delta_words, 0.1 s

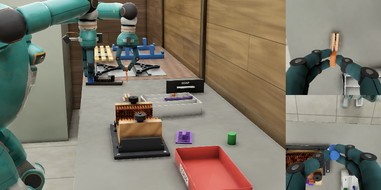R -182 277 1332, -1 100 5, -21 -5 98, 7, tips 0 -13 144, 12 11 146, -12 11 146. L -73 329 1693, -6 100 -2, 99 7 12, 4, tips 0 11 144, 12 -11 146, -12 -11 146. Base. Camera 473, 0 26 97, 100 1 0

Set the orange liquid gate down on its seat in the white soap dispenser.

R right 0 close 7t500529483i500475486m500476488 L right 0 close 4t500471482i500524487m500524487 B507494498
